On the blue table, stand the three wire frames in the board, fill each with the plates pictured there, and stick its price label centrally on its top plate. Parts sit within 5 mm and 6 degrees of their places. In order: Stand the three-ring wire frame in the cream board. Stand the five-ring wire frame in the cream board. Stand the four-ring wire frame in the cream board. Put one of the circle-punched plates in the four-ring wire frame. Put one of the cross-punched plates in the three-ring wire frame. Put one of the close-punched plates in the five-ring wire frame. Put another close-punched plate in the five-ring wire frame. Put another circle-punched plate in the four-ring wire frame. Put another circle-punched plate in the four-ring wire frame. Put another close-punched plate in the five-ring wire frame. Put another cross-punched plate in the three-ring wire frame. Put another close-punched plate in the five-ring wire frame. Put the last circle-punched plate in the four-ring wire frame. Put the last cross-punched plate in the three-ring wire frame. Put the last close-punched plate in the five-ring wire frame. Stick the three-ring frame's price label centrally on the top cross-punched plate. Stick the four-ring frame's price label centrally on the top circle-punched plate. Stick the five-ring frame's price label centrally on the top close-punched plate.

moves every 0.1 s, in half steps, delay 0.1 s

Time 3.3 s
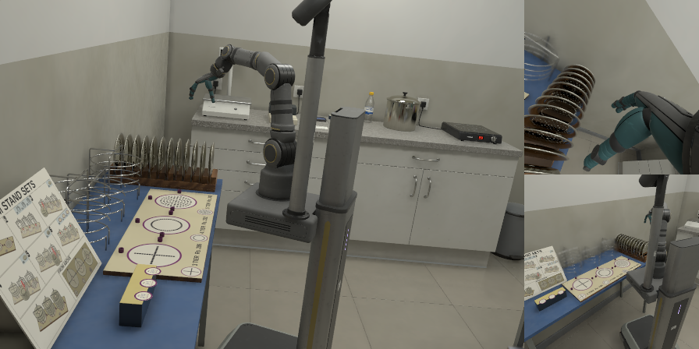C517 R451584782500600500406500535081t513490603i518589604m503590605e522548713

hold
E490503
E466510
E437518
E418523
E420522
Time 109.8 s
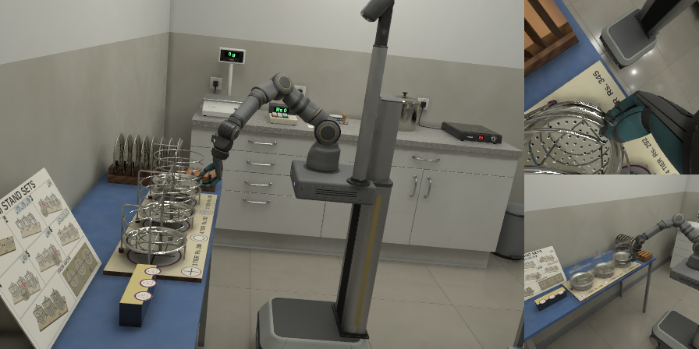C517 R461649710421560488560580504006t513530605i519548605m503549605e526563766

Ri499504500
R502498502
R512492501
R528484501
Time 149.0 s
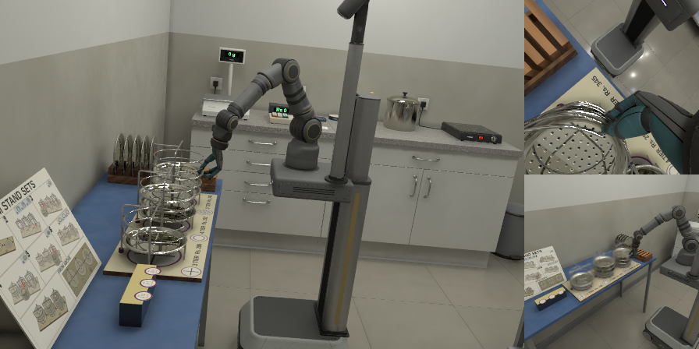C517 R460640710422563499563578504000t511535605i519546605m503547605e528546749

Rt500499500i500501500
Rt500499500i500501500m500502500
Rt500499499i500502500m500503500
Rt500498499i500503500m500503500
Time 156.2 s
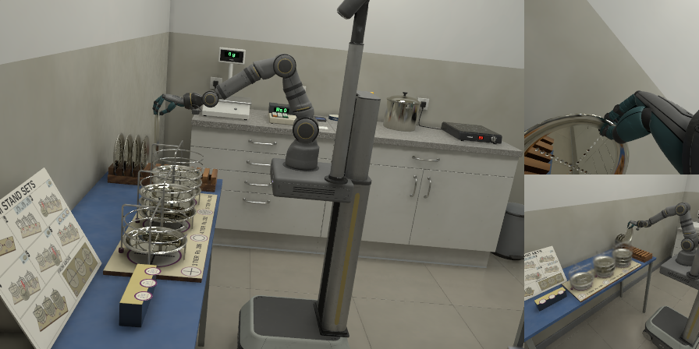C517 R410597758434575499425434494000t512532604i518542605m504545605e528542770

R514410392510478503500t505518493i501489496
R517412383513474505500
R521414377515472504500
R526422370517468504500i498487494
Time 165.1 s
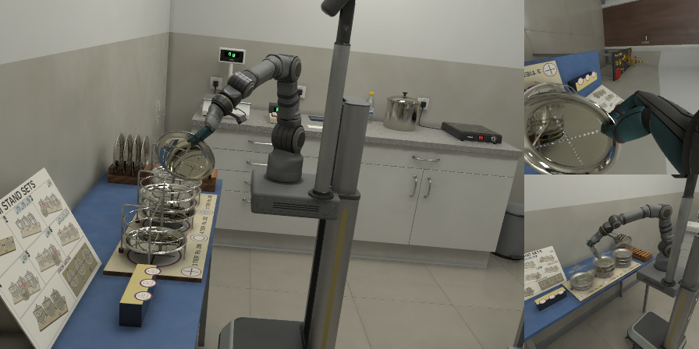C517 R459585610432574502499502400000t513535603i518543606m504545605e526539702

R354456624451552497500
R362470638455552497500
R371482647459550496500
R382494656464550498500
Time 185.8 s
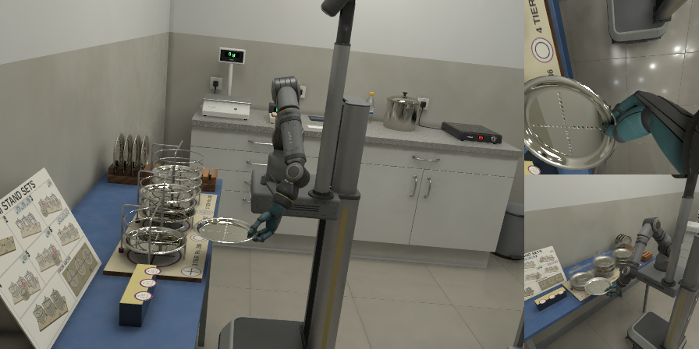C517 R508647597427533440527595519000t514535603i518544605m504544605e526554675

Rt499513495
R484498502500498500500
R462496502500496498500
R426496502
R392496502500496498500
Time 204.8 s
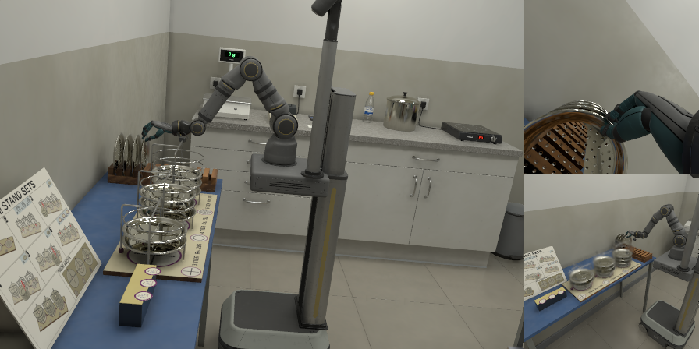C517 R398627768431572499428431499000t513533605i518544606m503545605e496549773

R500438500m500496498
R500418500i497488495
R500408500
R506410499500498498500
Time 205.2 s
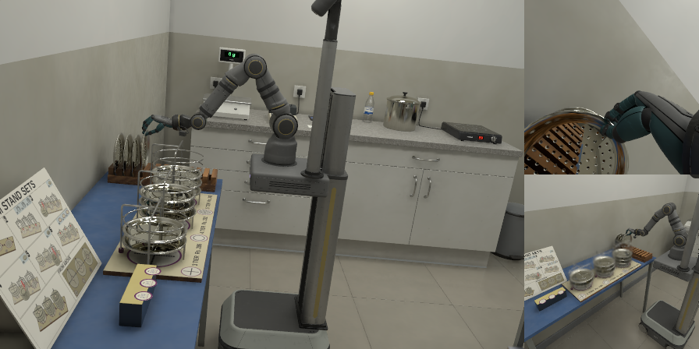C517 R398619768431572499428431499000t513533604i519544605m504545605e502545774

R516422496503498494500
R527434491507494487500
R536448484510492483500
R544458479512488481500
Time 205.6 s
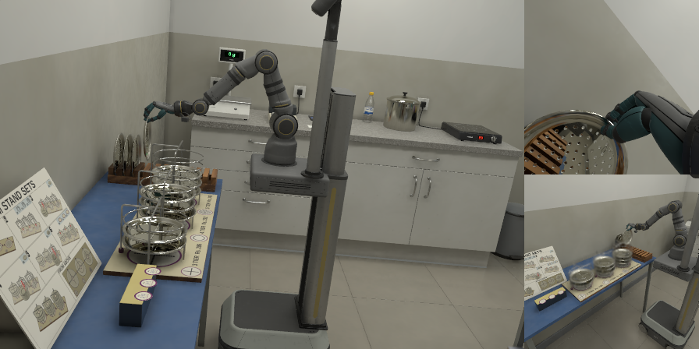C517 R400606767433574500426433497000t513533604i518544606m504545605e512540775

R550468476516486478500
R555476474517484476500
R559480469519480474500
R563486467519478474500
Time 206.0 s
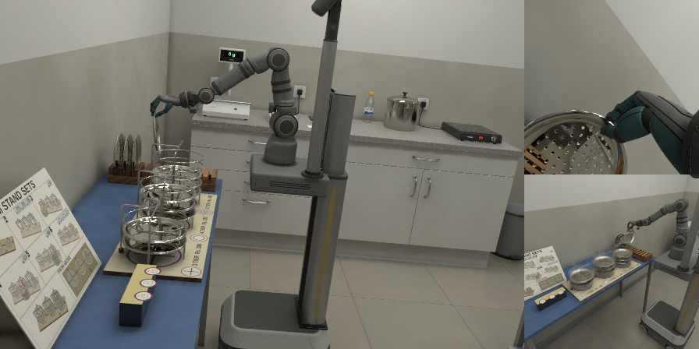C517 R408601764442581502419442487000t513533604i518544606m504545605e523537777

R566492463521476474500
R570498462523474473500
R576502457525472471500
R582504455525468471500
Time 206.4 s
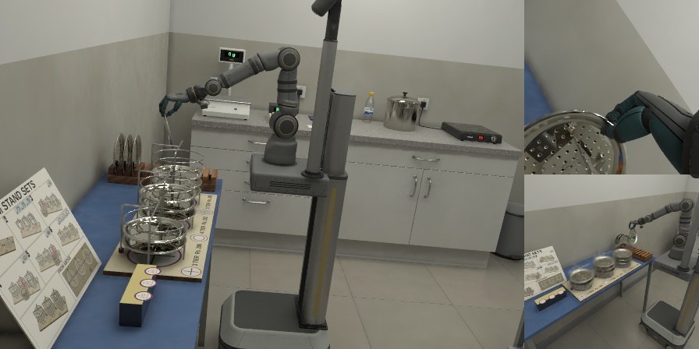C517 R419599758453588505415457470000t513533604i518544606m504545605e532536778

R583506453527466473500
R587510448527464473500
R591514446527460473500
R596516441529458473500
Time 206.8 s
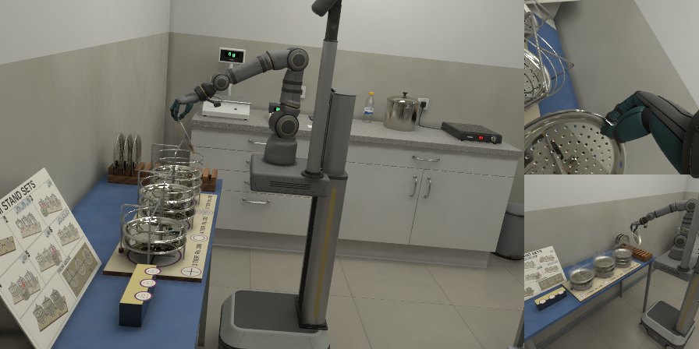C517 R433601751465593511417475450000t513533604i518544606m504545605e540536780

R600518439529452475500t503518493
R603522434532448476500
R607526434534442476500
R613532431538438478500
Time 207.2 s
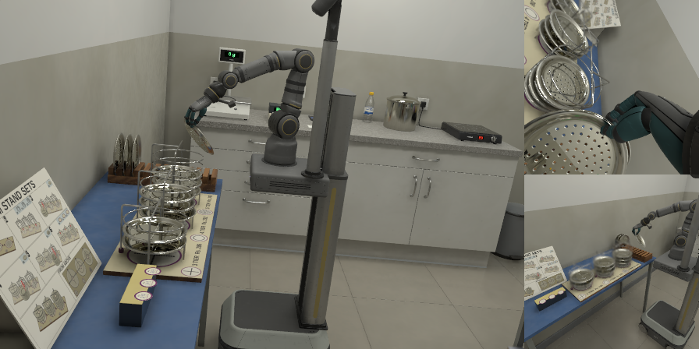C517 R449604741474595520430496428000t513533604i518544606m504545605e546537783

R617536431540430479500
R621542430542424483500
R626546434545418485500
R626550438547412489500
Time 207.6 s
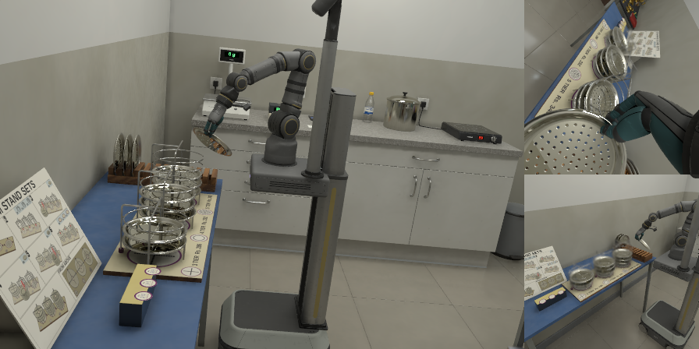C517 R467609731475592531461520410000t513533604i518544606m504545605e547537785

R627550444547408491500
R623550450546404495500
R620548459544402499500
R611546466543400503500
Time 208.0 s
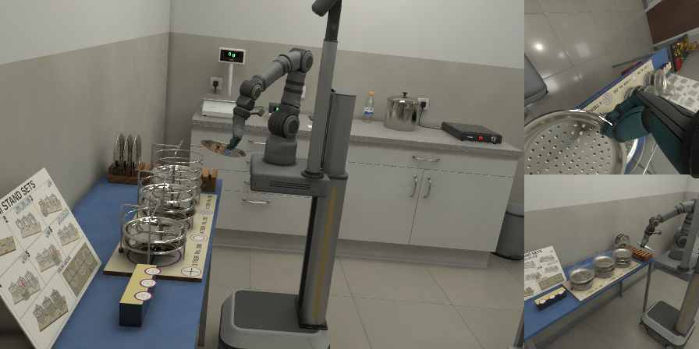C517 R487617721462584539508545411000t513533604i518544606m504545605e544537785

R601542471541398506500
R586538476539400508500
R572532482537404510500
R557528486533410510500
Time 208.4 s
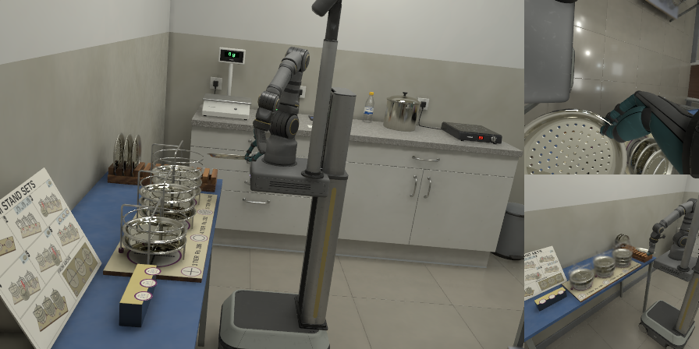C517 R504623716439574530549564441000t513533605i518544606m504545605e541536781

R543522487529416511500
R525520489525426511500
R511514489521436512500
R495510490517450512500
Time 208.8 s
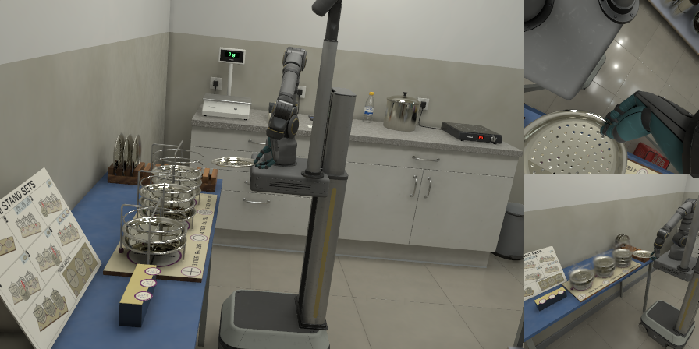C517 R511627713425566509563575481000t513533605i518544606m504545605e538536777

R485506494513464509500
R481502496509478507500
R486500500
hold
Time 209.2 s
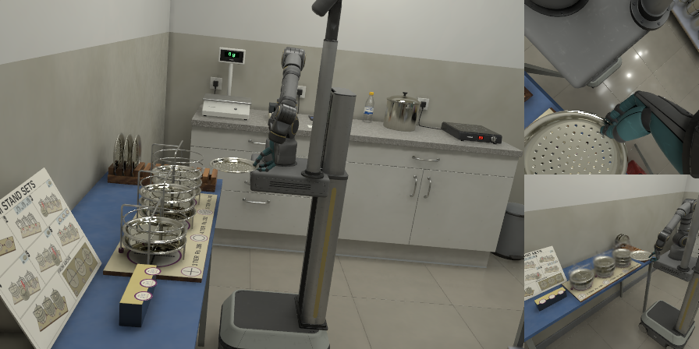C517 R510629710421561496561579503000t513533605i518544606m504545605e537536774

hold
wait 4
R496498504
hold
hold
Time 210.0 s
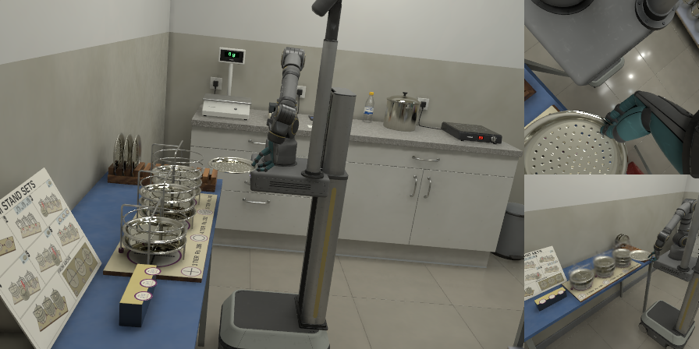C517 R509629710420560495560580504000t513533605i518544606m504545605e537536773

hold
hold
R498500500496508502500
R494502501492514503500
R474502499492514503500
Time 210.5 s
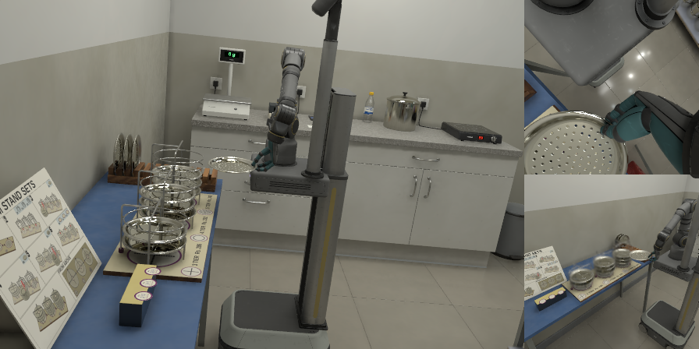C517 R509629711420560496560580503000t513533605i518544606m504545605e537536774

R448500500
R409500500
R379500501
R357500502t503519492i499489495
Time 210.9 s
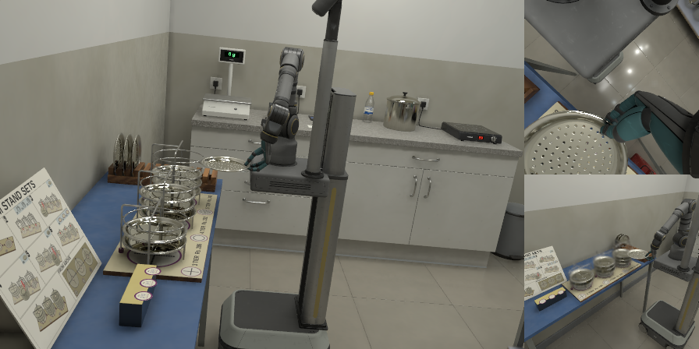C517 R500629710420560499560580498000t513533605i518544606m504545605e536536773

R351498500
R355498502
R369498500
R390500502
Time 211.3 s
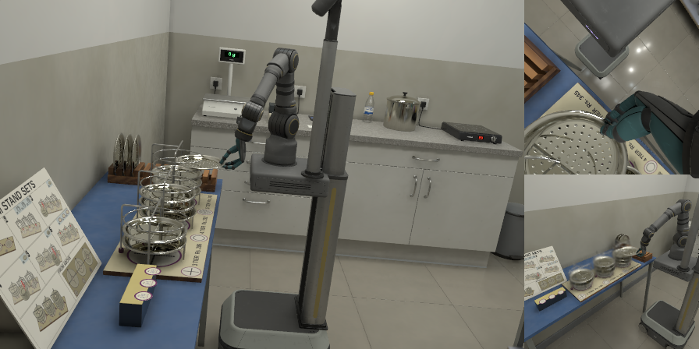C517 R477629710420560499560580498000t513533605i518544605m504545605e529537768

R412500502
R434506501
R454512503
R470518501
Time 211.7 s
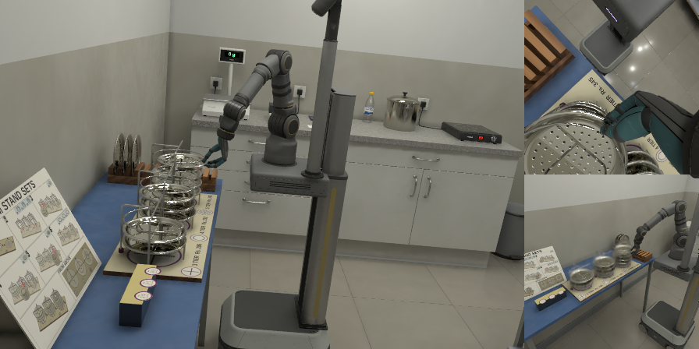C517 R463630710420560499560580498000t513533605i518544605m504545605e522539764

R482518502t502515494i499492497m500497499
R492516501t501505498i500497499m500499499
R496510502t500499500i500501500m500501500
Rt500499500i500501500m500501500
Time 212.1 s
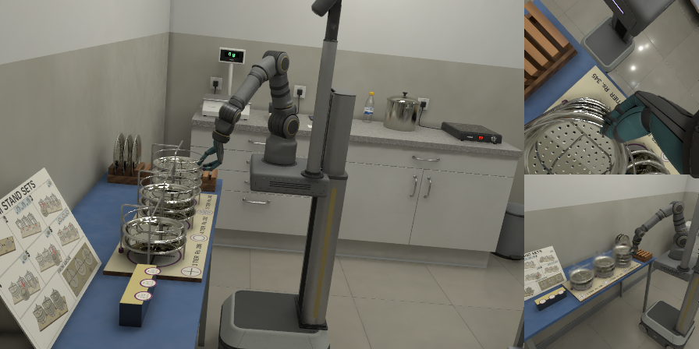C517 R460633710420559498559580498001t513532605i518545606m504545605e519540762

Rt500499500i500502500m500502500
Rt500498500i500502500m500503500
Rt500495499i500507499m500506500
Rt500495500
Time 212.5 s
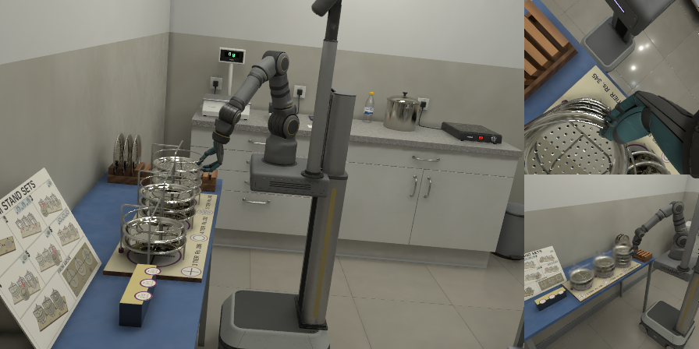C517 R460633710419559498559581498006t513529605i518547606m504548605e519540761

Ri500505500
Rt500499500
R506496501
R516490502
R536480502
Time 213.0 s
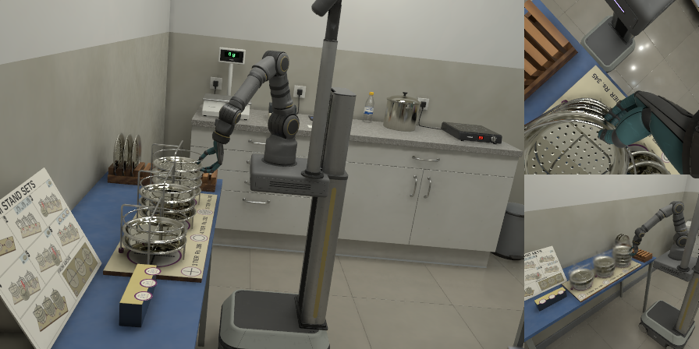C517 R460633710419559498559581498015t513526604i518553605m504553605e519540761

R559470504
R568470511498506498500
R559478524494516499500
R537492540490530499500
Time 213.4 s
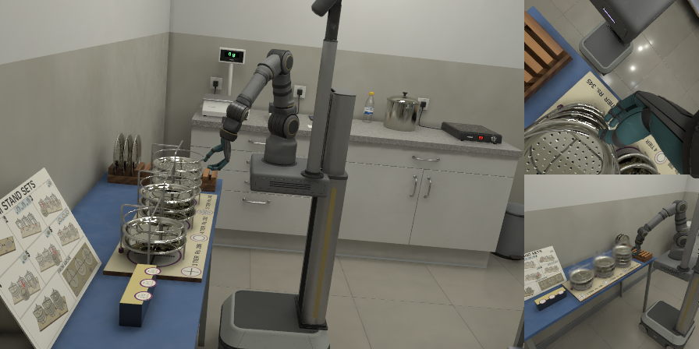C517 R468630710419559498559581497015t513526604i518553605m504553605e524538765

R514502553484544500500
R491508565480556500500
R474512573476564499500
R461516583472572499500
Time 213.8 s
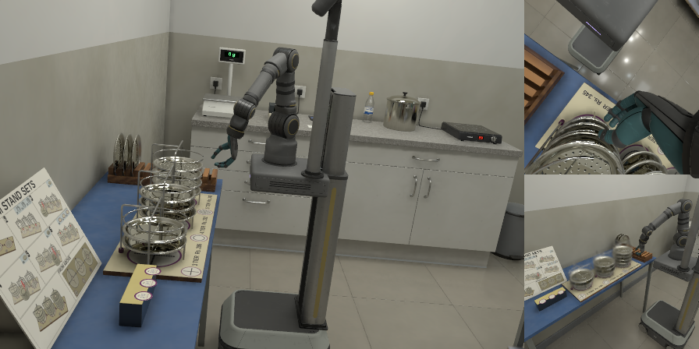C517 R473629718420559510557580479015t513526604i518553605m504553605e530537770

R449518586468578502500
R439516589462584504500
R433514590458588507500
R427510590455590509500
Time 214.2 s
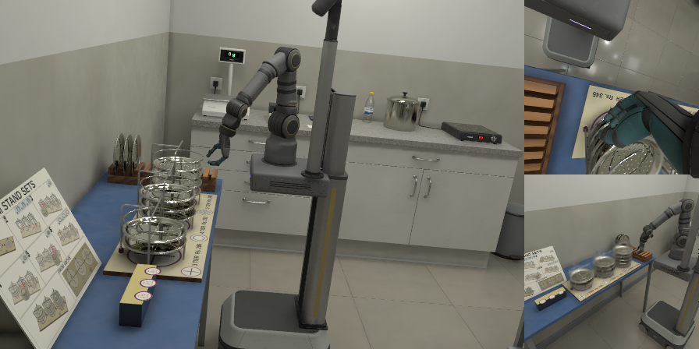C517 R466632731429563532540573445015t513526604i518553605m504553605e531536774

R423508589453592511500
R415502584449590514500
R410498576446590518500
R405492567442586522500
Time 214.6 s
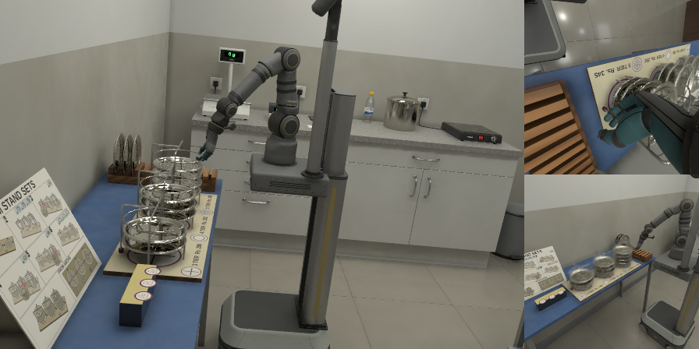C517 R454634746446570546501556417015t513526604i518553605m504553605e530536775

R400486559441582527500
R397482552439578531500
R395476548439572533500
R396474544441568535500
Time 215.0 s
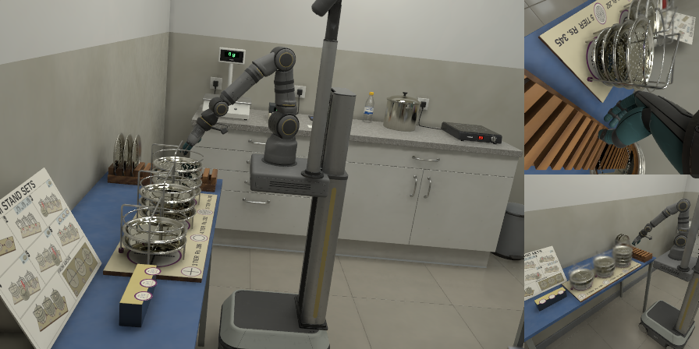C517 R439632755458579544455524414015t513526604i518553605m504553605e526537775

R396472538442562537500
R399470533440558539500e448514504
R403470529440552539500
R406470526440548539500
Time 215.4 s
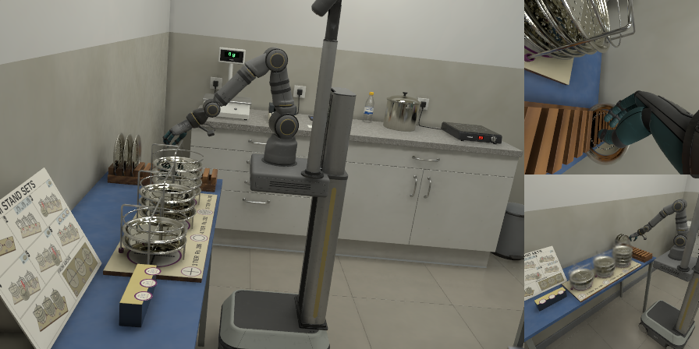C517 R423628762457584533425487435015t513526604i518553605m504553605e518538775

R412472524442542539500
R420472521444536536500
R426476518446530536500
R435480517449526534500
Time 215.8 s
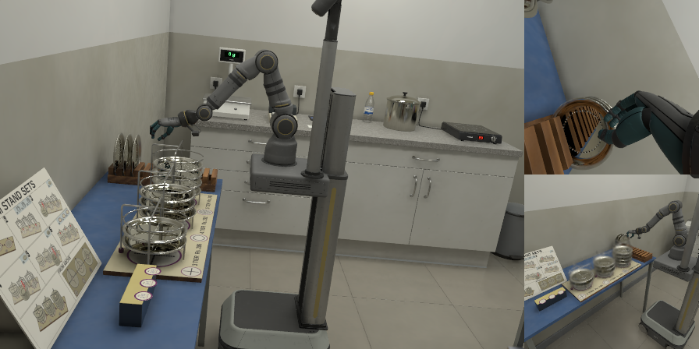C517 R408624765446582517418454465015t513526604i518553605m504553605e509541776

R443486516453522529500
R455494515460516524500
R463502512470512517500
R475508509481506510500
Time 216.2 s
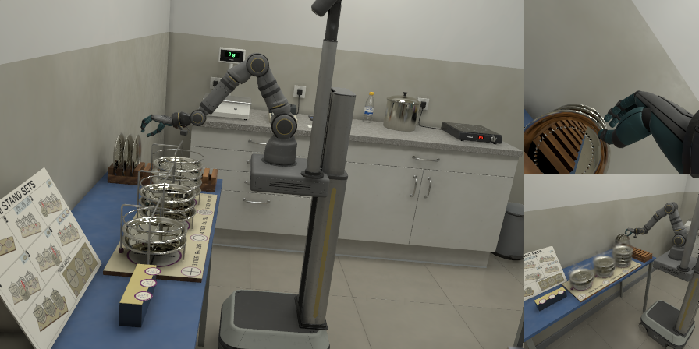C517 R398621767434575504425435491015t513526604i518553605m504553605e501545777

R486508504489504505500
hold
hold
hold
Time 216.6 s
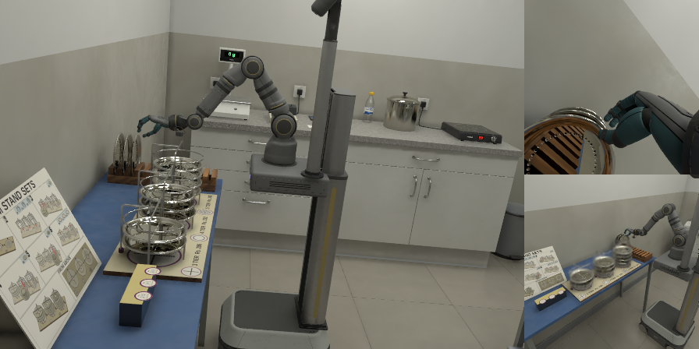C517 R395622768431572499428431499015t513526604i518553605m504553605e498548778

hold
hold
R486512502
R476524503
R470530503
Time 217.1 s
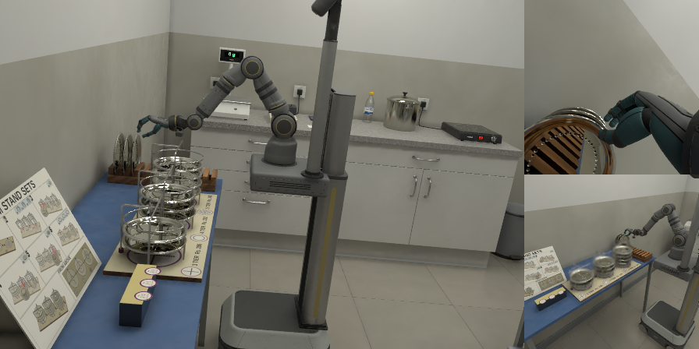C517 R394622768431572499428431499015t513526604i518553605m504553605e497548778

R472528503t500503500i500497500m500498500
R482518502t500505500i500494500m500496500
R488510501i500494500
Rt500504500i500494499m500496500
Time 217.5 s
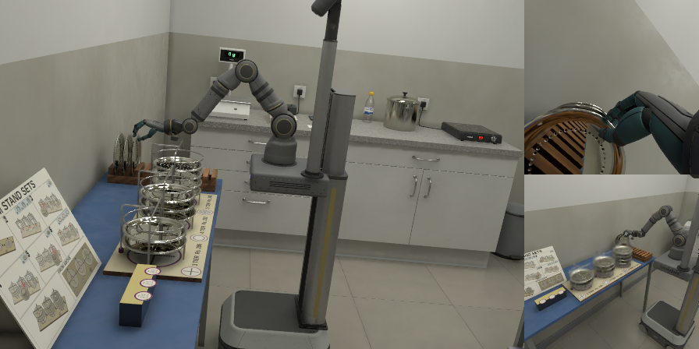C517 R390627768431572499428431500008t513529604i518550606m504550605e492552778

R498500500t500504500i500494499m500496500
R500500500t500504500i500495500m500496500
Rt500499500i500501500m500496500
Ri500501499m500495500
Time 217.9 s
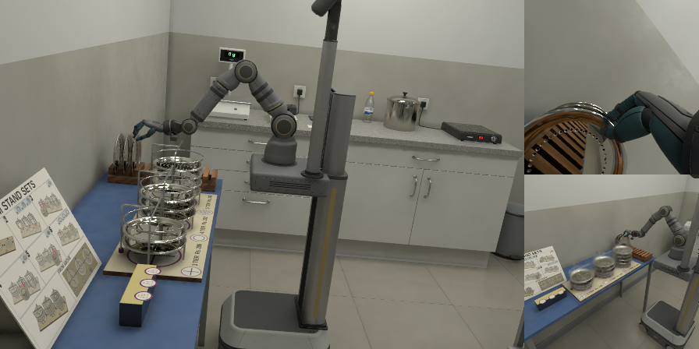C517 R390627768431572499428431499002t513532605i518546606m504546605e492552778

Rt500508497i500493497m500499499
Rt501515495i499489497m500498498
Rt502520492i499487495m500496497
R500494502t502518493
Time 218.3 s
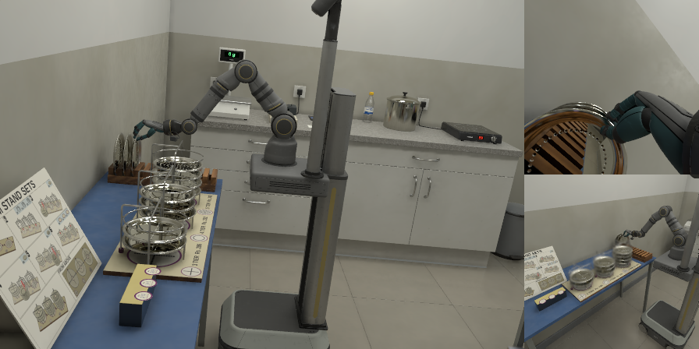C517 R390627768431572499428431499000t513533604i518544606m504545605e492552778

R500484502
R500462502
R500438502
R500418500
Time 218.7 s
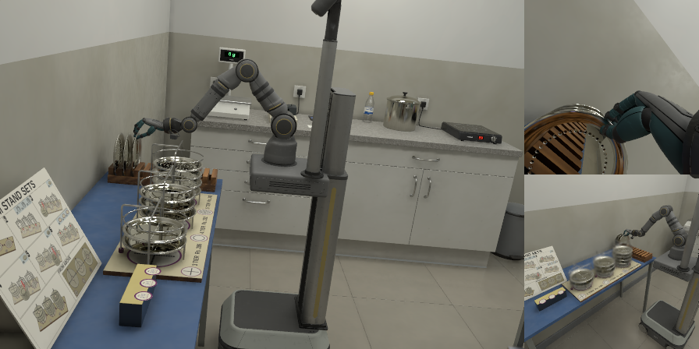C517 R390624768431572499428431500000t513532604i520543605m504544604e493551778

R500408500
R505408487500498498500
R515414468501496494500
R521420439501490490500
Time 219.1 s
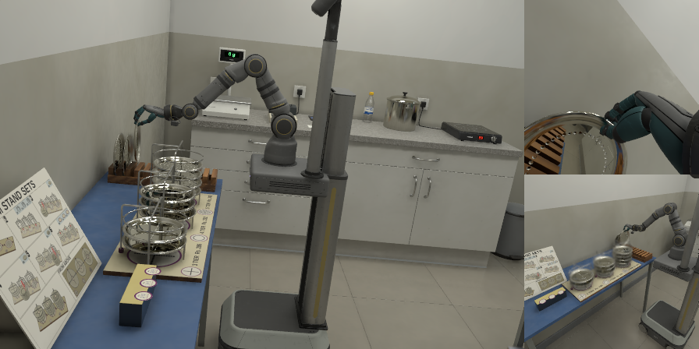C517 R390610767431572499428431499000t513532604i520543605m504545605e500546778

R525426413503484488500
R522428391505478489500
R522430373507472491500
R523432359507468493500
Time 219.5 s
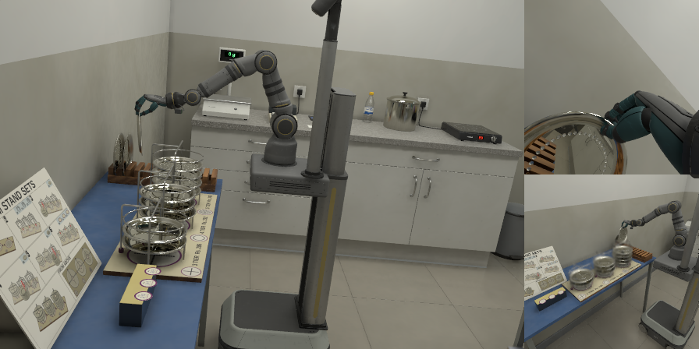C517 R394599753436576495424436492000t513532604i520543605m504545605e509541776

R528432348508464495500
R533434341508460497500
R538436337510458497500
R546438336510456499500t503519493i497488495
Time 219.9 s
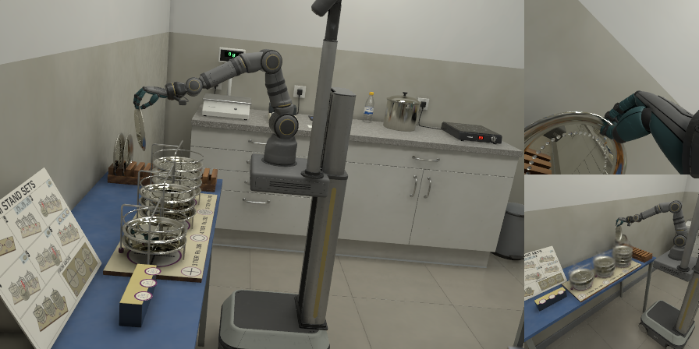C517 R398588729440579486426438474000t513532604i520543605m504545605e513540772

R552438335512454499500
R563442338512452501500
R571446341514452500500
R582452348516452500500
